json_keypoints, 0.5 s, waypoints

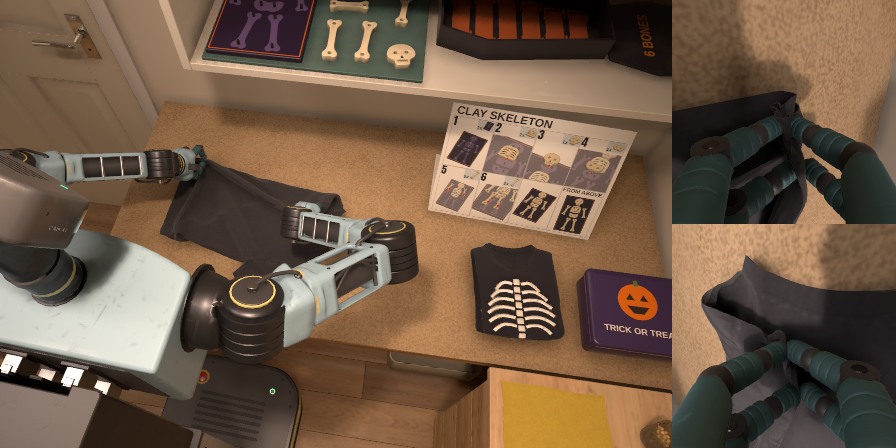R 500 -201 29, 54 0 -84, -84 0 -54, 0, tips 18 -3 130, 19 8 131, -19 20 129, -19 5 127. L 604 152 27, 59 0 -81, 81 0 59, 0, tips 18 9 132, 19 -7 132, -19 5 127, -19 21 130. Base. Camera -107 -388 1164, 47 9 -88, 19 -98 0
{"right": {"points": [435.3, -201.3, 129.7, 508.6, -200.8, 34.2, 491.8, -200.8, 23.4], "thumb": [17.9, -2.9, 130.2], "index": [18.6, 7.7, 131.0], "middle": [-18.6, 19.6, 128.9], "ring": [-18.6, 4.9, 126.7]}, "left": {"points": [533.7, 152.1, 124.4, 612.2, 151.5, 33.1, 596.1, 151.5, 21.4], "thumb": [18.4, 8.7, 131.6], "index": [18.6, -7.2, 131.6], "middle": [-18.6, 5.0, 127.0], "ring": [-18.6, 21.3, 129.5]}, "base": [0.0, 0.0, 0.000]}

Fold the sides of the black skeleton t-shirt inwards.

{"right": {"points": [434.8, -201.3, 130.9, 529.0, -200.6, 48.8, 470.5, -200.9, 11.2], "thumb": [18.6, -33.5, 130.8], "index": [18.6, 33.0, 131.1], "middle": [-18.6, 32.6, 131.7], "ring": [-18.6, -34.1, 131.2]}, "left": {"points": [533.6, 151.6, 124.7, 632.9, 151.9, 48.4, 575.0, 151.5, 6.5], "thumb": [18.4, 33.4, 131.3], "index": [18.6, -33.9, 131.3], "middle": [-18.6, -35.7, 130.5], "ring": [-18.6, 31.9, 131.3]}}
